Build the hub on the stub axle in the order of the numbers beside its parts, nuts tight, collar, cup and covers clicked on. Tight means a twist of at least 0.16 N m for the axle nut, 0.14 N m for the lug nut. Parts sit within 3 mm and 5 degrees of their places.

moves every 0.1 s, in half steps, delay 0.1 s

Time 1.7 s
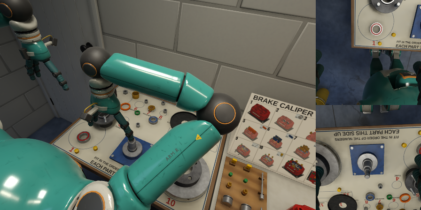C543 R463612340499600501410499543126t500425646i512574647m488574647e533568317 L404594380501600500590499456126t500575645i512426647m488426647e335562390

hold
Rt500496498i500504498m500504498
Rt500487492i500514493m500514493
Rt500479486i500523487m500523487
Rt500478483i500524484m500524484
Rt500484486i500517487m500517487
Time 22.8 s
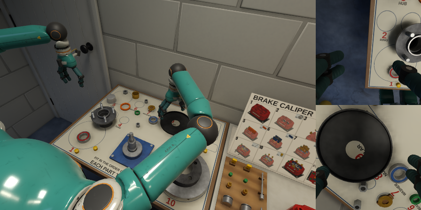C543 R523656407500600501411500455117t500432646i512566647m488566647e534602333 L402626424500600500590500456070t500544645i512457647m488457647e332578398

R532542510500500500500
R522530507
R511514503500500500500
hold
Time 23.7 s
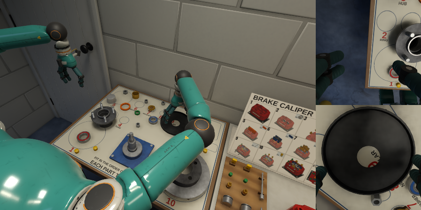C543 R529665409500600500411500455123t500430646i512569647m488569647e534608334 L402626424500600500590500456070t500544645i512457647m488457647e333578398

R500544500
R500534500
R500518500
R500506500t500494499i500506499m500506499
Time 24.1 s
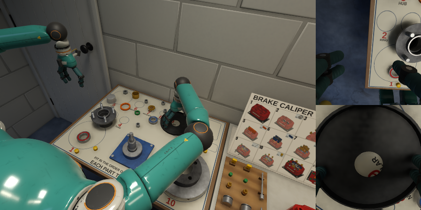C543 R529674409500600500411500455123t500430646i512569647m488569647e534612334 L402626424500600500590500456070t500544645i512457647m488457647e333578398

Rt500484493i500514494m500514494
Rt500480489i500515493m500518491
Rt500479487i500514493m500517491
Rt500478486i500516492m500520490
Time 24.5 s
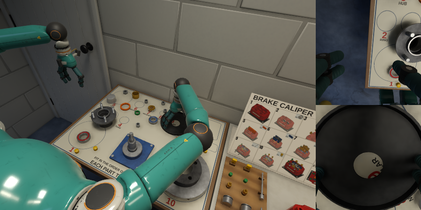C543 R529674409500600500411500455126t500426645i512573646m488573646e534612334 L402626424500600500590500456070t500544645i512457647m488457647e332578398

Ri500518490m500522488
Ri500521488m500524486
Ri500523487m500527485
Rt500478489i500524486m500528483
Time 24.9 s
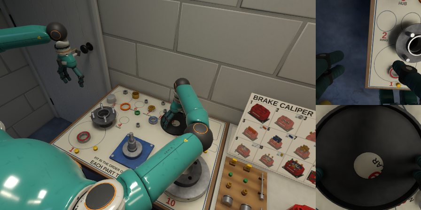C543 R529675409500600500411500455126t500427642i512574645m488573645e534613334 L402626424500600500590500456070t500544645i512457647m488457647e333578398

Rt500478489i500526485m500530482
Ri500527483m500531480
Ri500527483m500531480
Rt500476490i500528482m500532479
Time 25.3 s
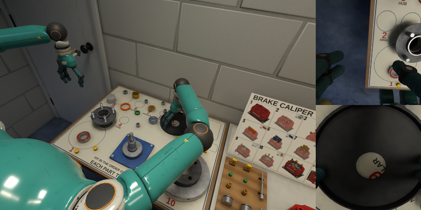C543 R529674409501600501411501455126t500431643i512577643m488577643e534612334 L402626424500600500590500456070t500544645i512457647m488457647e333578398

Ri500528482m500532478
Ri500528481m500532477
Ri500527480m500531476
Ri500526480m500530475
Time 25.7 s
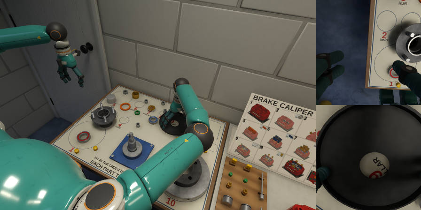C543 R529674409501600501411502455126t500435645i512582641m488582642e534612334 L402626424500600500590500456070t500544645i512457647m488457647e333578398

Ri500526480m500531473
Rt500469487m500531472
Rt500467486i500526480m500530471
R499506498t500466486m500528473
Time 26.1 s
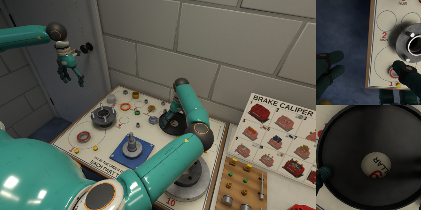C543 R529674409502600502411502455126t500438645i512585640m488584643e534612334 L402626424500600500590500456070t500544645i512457647m488457647e333578398

Rt500465485m500525475
Rt500464484m500523477
Rt500463484m500520479
Rt500462483m500518480
Rt500461482i500526480m500515481
Rt500460481m500515481
Rt500460481m500516481
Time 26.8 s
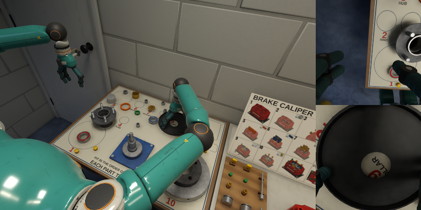C543 R529674409502600502411502455126t500437645i512584641m488583644e534612334 L402626424500600500590500456070t500544645i512457647m488457647e332578398

Rt500460480i500529475m500517480
Rt500460479i500531473m500518479
Rt500460478i500532471m500519479
Rt500459477i500532471m500519479
Rt500459476i500530473m500519479
Rt500458474i500528474m500519478
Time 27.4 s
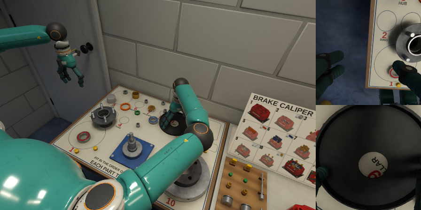C543 R529674409502600501411502455126t500433645i512580645m488579646e534612334 L402626424500600500590500456070t500544645i512457647m488457647e333578398

Rt500457474i500525476m500519479
Rt500456473i500523477m500520478
Rt500456472i500520478m500520478
Rt500456471i500521478m500521478
Rt500456470i500523477m500522477
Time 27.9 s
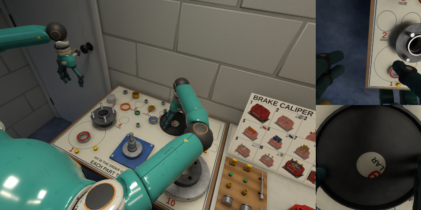C543 R529674409500600500411501455126t500430645i512577647m488576648e534612334 L402626424500600500590500456070t500544645i512457647m488457647e333578398

Rt500456470i500524477m500523477
Rt500456469i500525476m500524477
Rt500456468i500525476m500524476
Rt500457467i500526475m500525476
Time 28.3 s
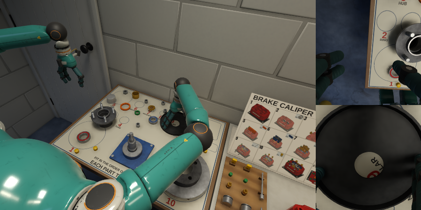C543 R529674408499600500411499455126t500428644i512574648m488573649e534612334 L402626424500600500590500456070t500544645i512457647m488457647e333578398

Rt500457467i500526475m500525476
Ri500526475m500525475
Ri500526475m500525476
Ri500526475m500525475
Ri500527475m500525476
Ri500527475m500526476
Rt500457469i500527475m500526475
Ri500527475m500526475
Ri500527475m500526475
Rt500458469i500527475m500526475
Ri500527475m500526475
R501506502t500458470i500527475m500526476
Rt500458470i500527475m500526475
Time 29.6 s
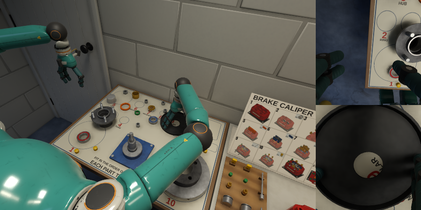C543 R529674408498600499411498455126t500427642i512573649m488572649e533613335 L402626424500600500590500456070t500544645i512457647m488457647e333578398

Ri500527475m500526475
Ri500527475m500526475
Ri500527475m500526475
Rt500458469i500527475m500526475
Ri500527475m500526475
Ri500528474m500526475
Rt500458468i500528475m500526475
Ri500527475m500526475
Ri500527475m500526475
R502504499i500527475m500526475
R502500499i500527474m500526475
R502496499i500528475m500526475
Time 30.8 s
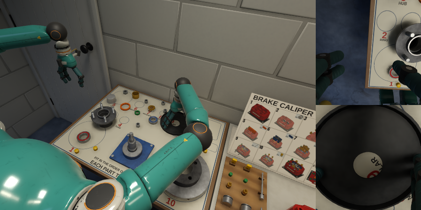C543 R529674409498600499411498455126t500426643i512572649m488572649e533613335 L402626424500600500590500456070t500544645i512457647m488457647e332578398

R503492501i500528475m500526475
R501486502t500458469i500528475m500527475
R501480502i500528475m500527475e501482497
R500476500i500528474m500527475
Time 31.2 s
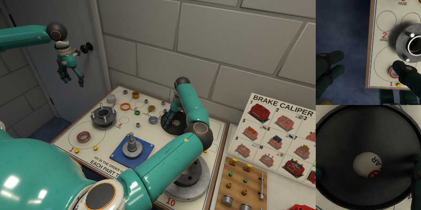C543 R529673409499600500411499455126t500426643i512572649m488571650e534612334 L402626424500600500590500456070t500544645i512457647m488457647e333578398

R500476500i500528474m500527475
R498482501i500528475m500527475
Rt500459470i500528475m500527475
Ri500528475m500527475
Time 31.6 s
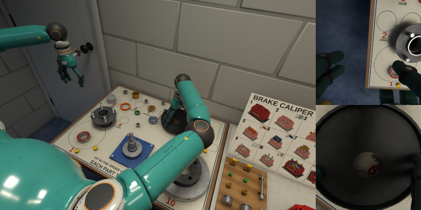C543 R529669409500600500411500455126t500425643i512572649m488571650e534609334 L402626424500600500590500456070t500544645i512457647m488457647e332577398

Ri500529474m500528475
Rt500461469i500529474m500528475
Ri500529474m500529474
Ri500529474m500529474
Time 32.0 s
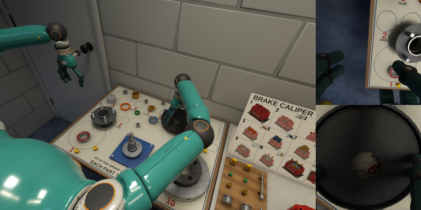C543 R529669409500600500411500455126t500424645i512570650m488570650e534609334 L402626424500600500590500456070t500544645i512457647m488457647e332577398

Rt500462468i500529474m500529474
Rt500463469i500529474m500529474
Rt500464470i500529474m500529474
Rt500465473i500529474m500528475
Rt500464474i500529474m500528475
